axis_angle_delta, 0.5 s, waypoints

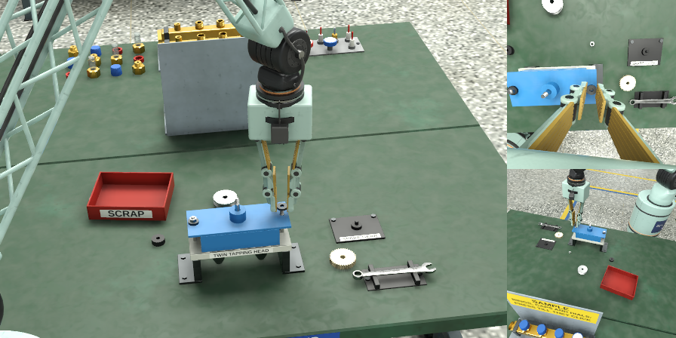R 42 -699 165, 0 0 -100, -73 -68 0, 20. Base. Camera -879 233 1137, 60 -56 -57, -69 -72 -3

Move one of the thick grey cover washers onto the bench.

position: 1.7 -4.3 0.5; rotation: 0.02 -0.01 -1.00 13.8; gripper: 0.0
base: 0.0 0.0 0.0
